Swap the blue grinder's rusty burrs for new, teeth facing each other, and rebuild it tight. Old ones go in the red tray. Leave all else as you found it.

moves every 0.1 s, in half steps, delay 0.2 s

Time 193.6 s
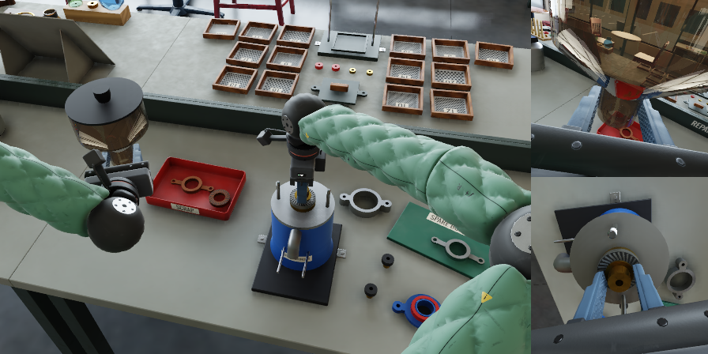C546 R514704431500600500484500599035e573616324 L425661426482516597598500519047e321601391

R499498496502386500500e513542513
R500496498500386500500
R498496499500384500500
R500498498500386500500e508540515
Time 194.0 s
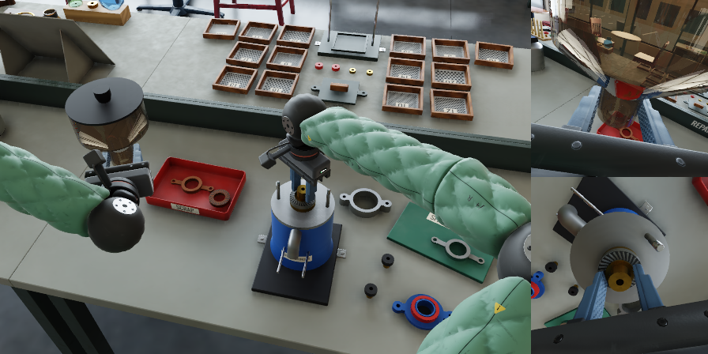C546 R514704431500600500422500563035e577623324 L425661425482516597598500519047e322600391

R500498498500386500500
R500496498500384500500
R500496498500386500500e505534513
R500498498500386500500
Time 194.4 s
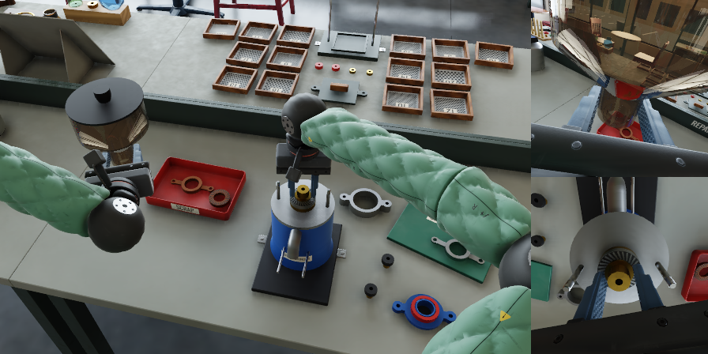C546 R513704431500600500401500487035e580630324 L425661426482516597598500519047e322600391

R498498499500386500500e501530514
R498498499500384500500
R500496498500386500500
R500496498500386500500e501526512
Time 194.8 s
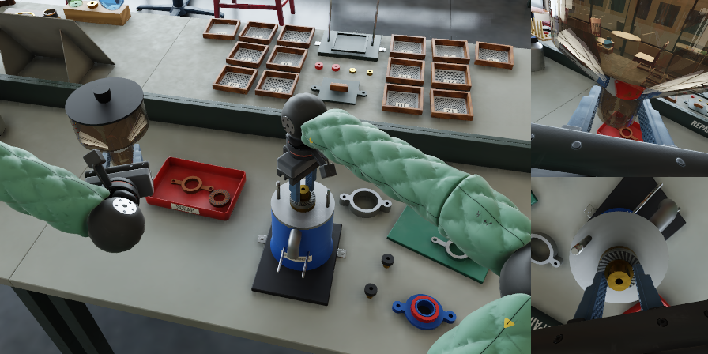C546 R513704431500600500451500413035e581635325 L425661426482516597598500519047e322601391

R500498498500386500500
R500496498500386500500
R499498496500388500500e501530512
R500498498500386500500
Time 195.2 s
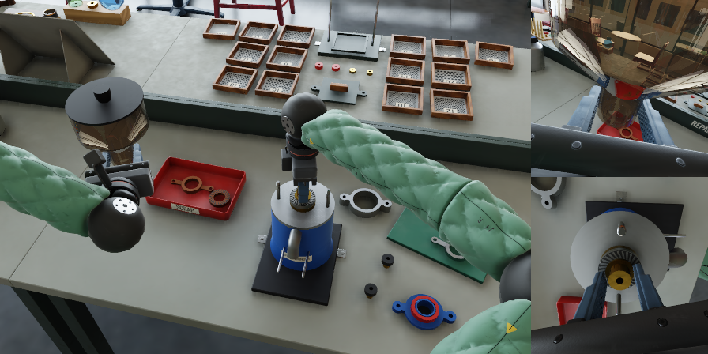C546 R514704431500600500520500402035e583639325 L425661425482516597598500519047e322600391

R500496498500384500500e499524513
R500496498500386500500
R498496499500384500500
R498498499500386500500e497526513
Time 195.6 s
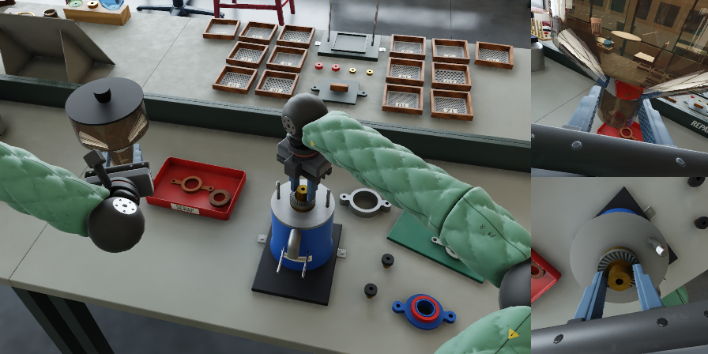C546 R514704431500600500590500457035e584643326 L425661426482516597598500519047e322600391

R500498498500394500500
R500496498500432500500
hold
hold
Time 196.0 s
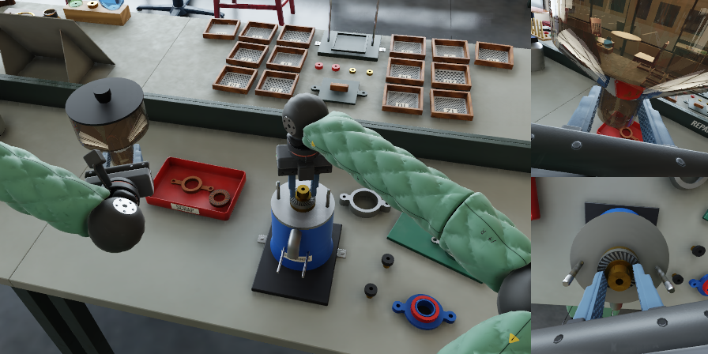C546 R514704431500600500599500515035e585647326 L425661426482516597598500519047e322600391

R498496499500500500500
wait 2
R500498498500506500465
R500498498500518500500
R500498498500554498500e492492508
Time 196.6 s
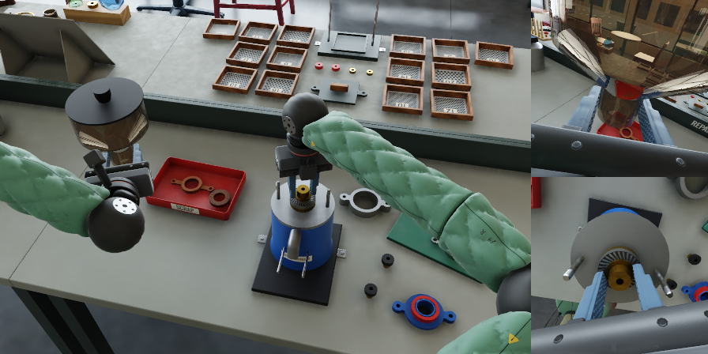C546 R514704431500600500599500515031e584647326 L425661426482516597598500519047e322600391

R500496498500590498500
R498496499500612500500
R498496499500614500500e491486506
R498496499500616500500
